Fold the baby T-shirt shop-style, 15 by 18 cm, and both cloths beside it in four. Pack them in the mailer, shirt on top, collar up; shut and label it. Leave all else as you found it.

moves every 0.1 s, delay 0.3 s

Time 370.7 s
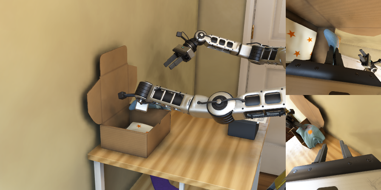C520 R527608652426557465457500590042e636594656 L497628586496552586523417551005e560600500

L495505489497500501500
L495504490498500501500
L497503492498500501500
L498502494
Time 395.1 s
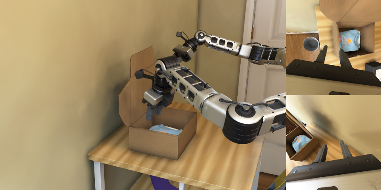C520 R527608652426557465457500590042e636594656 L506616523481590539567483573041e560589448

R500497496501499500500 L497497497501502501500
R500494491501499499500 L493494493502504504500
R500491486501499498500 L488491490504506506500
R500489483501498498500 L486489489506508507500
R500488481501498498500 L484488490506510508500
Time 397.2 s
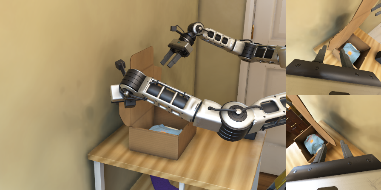C520 R522598622436567462449500586045e623590652 L481602525483555582598499522044e557592458

hold
R496505497 L499504506
R491510494 L498509512
R487513493 L497511516
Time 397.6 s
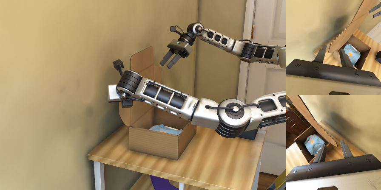C520 R521598620436567462449500586045e622590652 L480602526484553583598500519044e556591461

R487513493500500500497 L496511516
R489512493 L497509515
R490511494 L498508513500500501496
R492508495 L498507510
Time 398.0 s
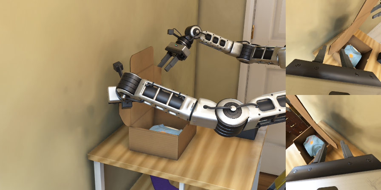C520 R518601618436567462449500586045e620591650 L480605530484553583598500520044e556592464

R494506496500500500497 L499505508500500500497
R497504497500500500497 L500502504
R501502498500500500497 L501501500500500500497
R505500497 L505500499
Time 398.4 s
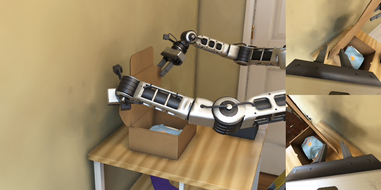C520 R514606616436567462449500586042e616593648 L478609536483553583598500519040e555593469

R507499496500500500497 L508500498500500500497
R507499494 L509500498e503504485
R507500494500500500497 L510500499500500500497
R507500493 L510500499
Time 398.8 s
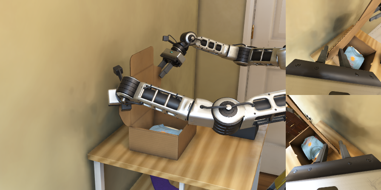C520 R514607614436567462449500586036e616594648 L479609537483553583598500519034e555594468

R507500492500499500497 L511500500500501500497
R507500491500498500500 L511500501500502500500
R506500491500497499497 L511500502500503499497
R504500493500499500500 L508500502500501499500
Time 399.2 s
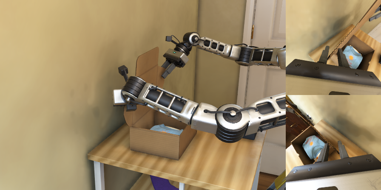C520 R517607612436567462449500586030e618594649 L483609536483553583598501520028e557596462

R502500496500502500497 L504500501501498500497
hold
R500500500500501500497 L500500501500499500497
R499500500
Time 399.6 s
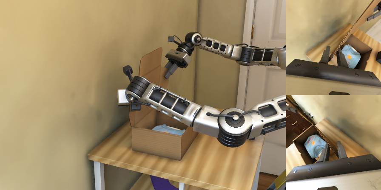C520 R519607609437567460447500585025e620594649 L488609537486553583599500517023e558597459

R499500500500501500497 L499500500500500500497
hold
R500501500500500500497 L499500500500499500497
hold
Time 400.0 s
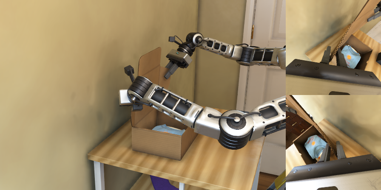C520 R520607608437567461448500585020e620594650 L488609537484553583598500519019e558598458

R500501501500501500497 L499500500500499500497
hold
R499501501500501500497 L499500500500499500497
hold
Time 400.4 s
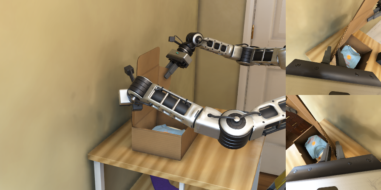C520 R520607608437567461448500585017e620594650 L488609537484553583598500518016e558598458

R500501502500501500497 L499500499500499500497
R500501502500501500497
R499501502501501500497 L499500499500499500497
R499501502501501500497
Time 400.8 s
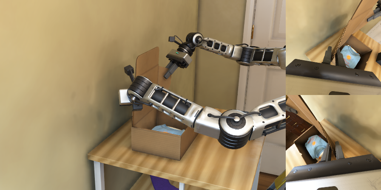C520 R520607608437567461448500585015e620594649 L488609537484553583598500519014e558598459

R500501502500501500497 L499500498500499500497
R500501502500501500497
R500501503501501500497 L498500498
hold
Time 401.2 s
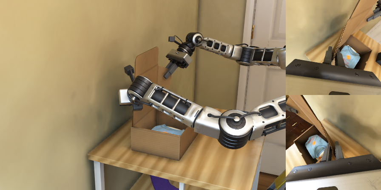C520 R520607608437567461448500585013e619594649 L488609537484553583598500519011e558598459

L498500498500499501497
R500501503500502500500 L498500498500499501506
R500501503500502500497 L497500496499498500497
R500501503500502500506 L498500497499498500497
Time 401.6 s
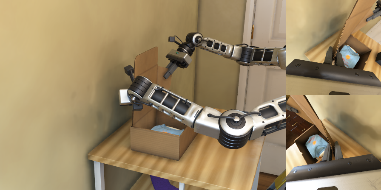C520 R520607607437567460447500585010e619594649 L488609538485553584598499518009e558598459

R499500504501502500506
R500500503501502500506
R500500505501502500506
hold
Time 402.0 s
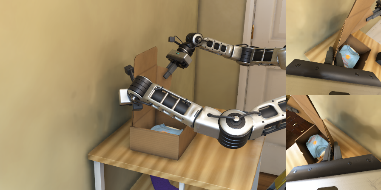C520 R520607607437567460447501585008e619594649 L488609538485553583598500518007e558598459

hold
L497500496500498500506
hold
R500501505501502500510 L498500496500498500510
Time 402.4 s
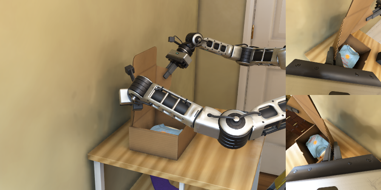C520 R520607607437567460447501585006e619594649 L489609538485553583598500518003e558598459

R500501505501502500504 L498500496500498500505
R501500501500503500500 L500500500500498500497
R501499498500505500500 L501500500500495500497
R501500497500508500497 L503501501500493500500
R502500496501510500500 L503501500500490500500
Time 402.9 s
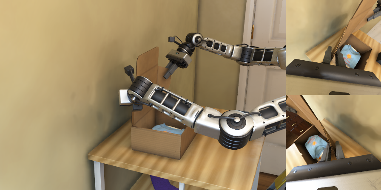C520 R520607608437567461448500585012e620594649 L488609537484553583598500519009e558598458

R502500497501512500503 L503501500499487500504
R502500496500514500500 L504501500499486500500
R502500495500515500500 L506501502500486500500
R502500492500515500500 L507500503500485500497
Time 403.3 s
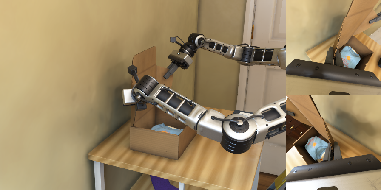C520 R520607607433567467456500590006e620594650 L489609538476553582596500528005e560600454

R501500492500515500500e491496496 L507500504500484499500
R501500492500516500500 L505501503500483499504
R500500492500517500500 L505501505500484500500
R499499492500516500500 L505500506500484500500e498497503
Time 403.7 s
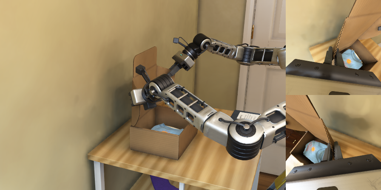C520 R521607605428567483477500597009e620594649 L492609538460553574588501548005e562600448

R499500492500516500500 L506500506500484500500e497500507
R500500492500516500500 L506500506500484500500e497504510
R499500492500516499500 L505500506500484500500
R498500492500516500500 L504500507500484500500
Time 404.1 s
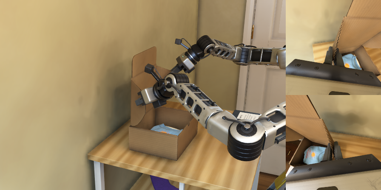C520 R521607602426567501501500600009e614593646 L494609540443553562574500568008e563599447

R498500492500516500500 L504501507500484499500
R498500493500515499500 L503501506500485499500
R498500493500513499500 L503500506500486500500
R498500494500512500500e485492485 L503500506500487500500
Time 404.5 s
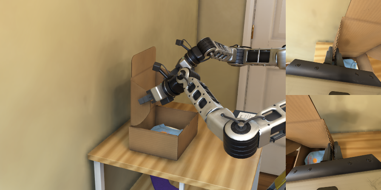C520 R521607598428566519525500597009e606593640 L496609543429553547555500583008e561601453

R498501495500511500500e488486489 L503500505500489500500
R498500496500509500500e491487492 L502500504499491500500
R499500497500506500500e494492494 L501501503499494500500
hold
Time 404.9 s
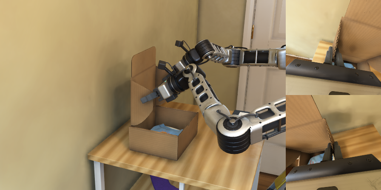C520 R520607596433567533545500589009e598591633 L497609545421553531536500593008e559603462

hold
hold
hold
R500500500500498499497 L499500499500502500497
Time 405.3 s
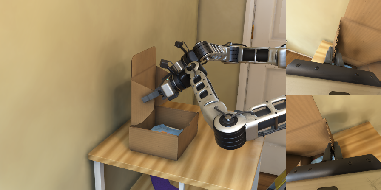C520 R520607595437567539553500585009e595587630 L498609546418553523528500596008e558603467

R501500501500497499500e504495506 L499500499500504500500
R501500501500497500500e503491505 L499500499500503500500
Re502494503 L499500499500502500500
hold
L500501500
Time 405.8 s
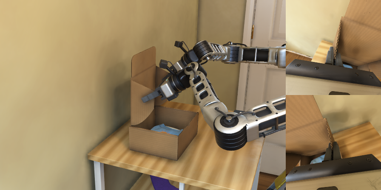C520 R520607595436567538551500586003e596586631 L498609546419553526531500595003e558603465

R502501499501500502500 L502501500501499502500
R504502498502500504500 L504502499502500503500
R506503497503500506500e503500504 L506504497502500506500
R508505497504500507500e503497504 L507505497503500507500
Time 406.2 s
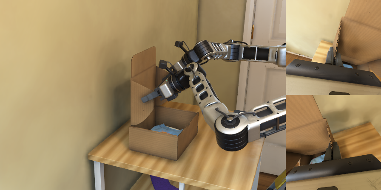C520 R520607595435567537550500587003e597585632 L498609546420553528532500595003e558602464

R509506496504500509500e503495504 L508506496504500508500
R509507496504500510500e503494504 L508507496504500510500
R510508496504500510500e501493501 L509508496504500510500
R509509496504501509500e499495499 L509508496504500509500
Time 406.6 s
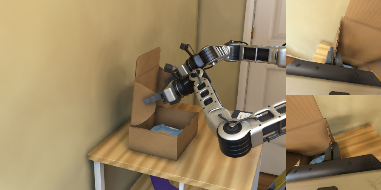C520 R523608594430559539549501587003e598585634 L500611544415545529532499595003e560606461

R509509496504501509500e497496496 L508509496504500509500
R509510496504500509500e496494495 L508509497504500510500e506506495
R509511496504500509500e493486492 L508510497504500510500e510514493
R508512496504501509500e488474484 L507510497504500509500
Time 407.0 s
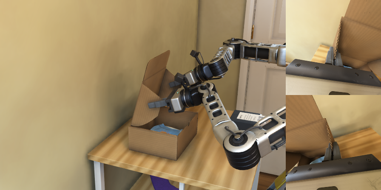C520 R527611592421544543549503587003e599582634 L504613543410528532532497595003e565613456

R507512496504501509500e484467475 L506510497504500509500
R507512497504500509500e484469471 L506510497504500510500
R506512497504500509500e484478468 L505510497503500509500
R505511498503501508500e486487470 L505509498503500508500
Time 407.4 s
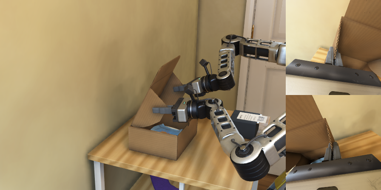C520 R531615590416528545548504587003e595576631 L508617541406511533533495594003e570619452

R504510499503501506500e488494473 L503507499502500507500
R503508499503501505500e491498480 L503506499502500505500
R502505500501500503500e495501488 L502504499
hold
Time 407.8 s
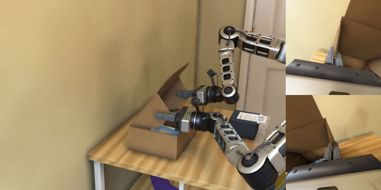C520 R534619589412513547548506588003e589566617 L510621540406495534534494594003e575625451

hold
hold
R500501500500501499509
hold
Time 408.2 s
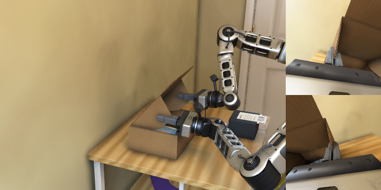C520 R535621588412506547547506588003e586565612 L511623540406489534534494594003e576626451

hold
L500500501
R500500499499500500504
L500500501500500501500
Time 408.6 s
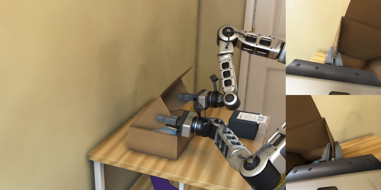C520 R535621589412507547547505588012e586565612 L511623539406490534534494594003e576626450

R502500498
R505500497
R509499495
R514499492
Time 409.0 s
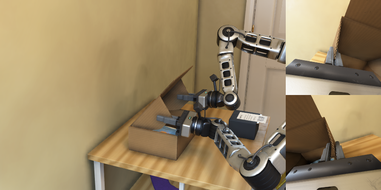C520 R535621588412507547547506588017e586565612 L511623540406490534534494594003e576626451

R518499490
R520498489e496496484
R519498488500500500503e494481468
R516494491500499497500e499476475 L500500499
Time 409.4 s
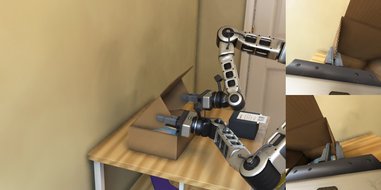C520 R540621586412508547547506588017e586566611 L511623540406490534535494594003e576626451

R513490494499499493504e505478496
R513486495497497489500e512475511
R514481494496496486504
R512479494496496484500
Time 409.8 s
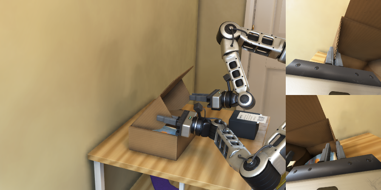C520 R547619581412510546546505588024e585560602 L511623539406490534535493594003e576626450

R508478494495497484504
R505477494494498485500
R504476492493500485504
R502475490493500485500
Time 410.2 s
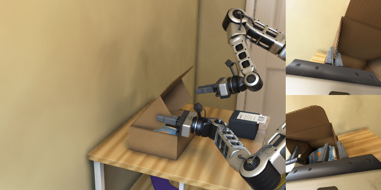C520 R553611579414532540542500591032e592548610 L511623540407490534535494594003e576626450

R500475489493500484505
R499476489493500484500e516488509
R499476489493500485503
R496475489493500485500
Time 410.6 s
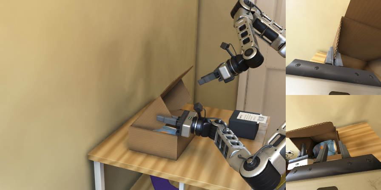C520 R554600575424555535541500591041e603539619 L511623540407490534535494594003e576626450

R493474488493500485504
R489474488493500485500
R487476489493500485503
R485484492493500486500
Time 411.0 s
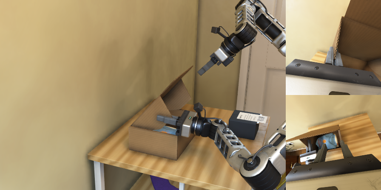C520 R553589570439575528541500591048e608535622 L511623540406490534535494594003e576626450

R483492494494500488500
R481499497496500490500
R478505499497500493500
R475511502497500494500
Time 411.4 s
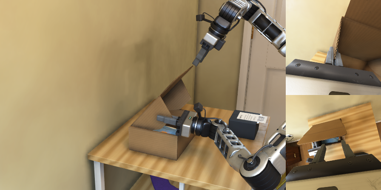C520 R547580565458589519541500591051e605535619 L511623540406490534535494594003e576626450

R474514504498500495500
R477515504498500496500
R483513504
R491508503499500499500
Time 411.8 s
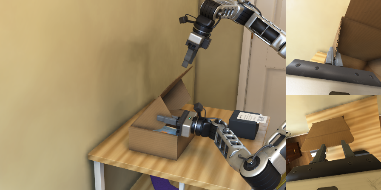C520 R537583565469594514541500591051e599539615 L511623540406490534535494594003e576626450

hold
hold
hold
R503502496
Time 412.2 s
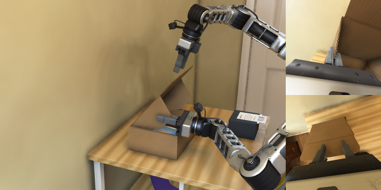C520 R531587567472595512541500591051e595544613 L511623540406490534535494594003e576626450

R507506492
R508507492
R508507495
R508508497501500502500
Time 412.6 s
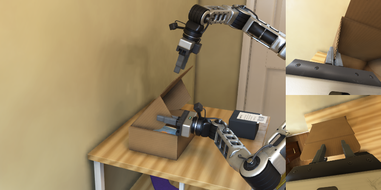C520 R532588565472595512541500591051e595544613 L511623540406490534535494594003e576626450

R509510496502500503500
R509512496502500503500
R508514496502500504500
R507516497502499504500e502498502
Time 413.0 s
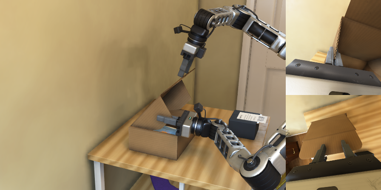C520 R536591563470594514542500591051e596544613 L511623540407490534535494594003e576626450

R506517498503499505500
R504519498503500505500
R502520499503500505500
R499520501504500506500
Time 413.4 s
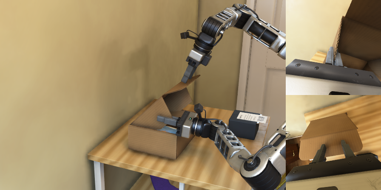C520 R539596562463591516541501591051e597543614 L511624540407489534535494593003e576626450

R498519502504500507500
R496518503504500507500
R494518503504500507500
R493516504505500508500
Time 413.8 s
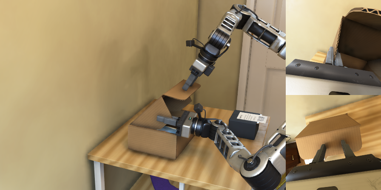C520 R539604561454586521541501591051e596544614 L511624540407489534535494594003e576626450

R493513504505500508500
R493512504504500506500
R493511504503500505500
R494510504503500504500
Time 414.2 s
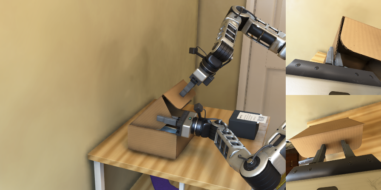C520 R537610563442578525541501591051e594545613 L511624539406489534535494594003e576626450

R494508503502500503500
hold
R498503502
hold
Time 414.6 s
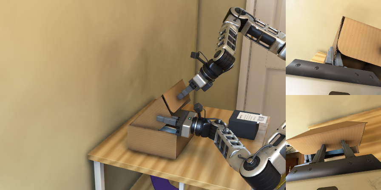C520 R534613564436571528541500591051e593546611 L511624539406490533534494594003e576626451

hold
hold
R501500500
R504498499500501498500
R506495498499501495500
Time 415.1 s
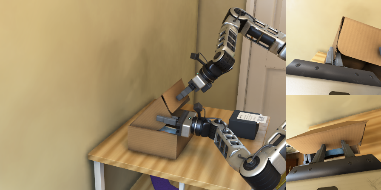C520 R534613564435571528541501591051e593547611 L511623539406490533534494594003e576626451

R506492498498500494500
R506488498497500493500
R505485498496500492500
R503482498496500491500
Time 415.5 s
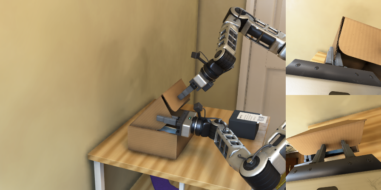C520 R536612563438573528541500591051e593546611 L511623539406490533534494594003e576626451

R501480499496500492500e506492502
R498480501497500493500
R496483502497500494500
R496490502498500496500
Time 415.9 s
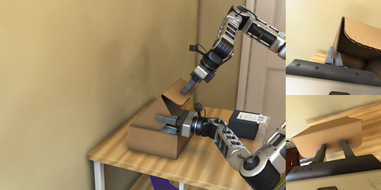C520 R538606562447581524541500591051e595544613 L511623540406490533534494594003e576626451

hold
hold
hold
R498498502498500498495
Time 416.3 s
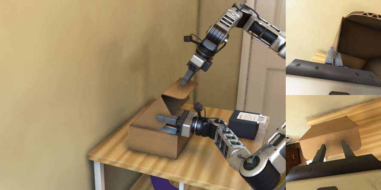C520 R537599563454587520541500591051e597542614 L511623540406490534534494594003e576626451

R495494504495500496485
R492492506491499494500
R490492508489499492491
R488494510488499491500
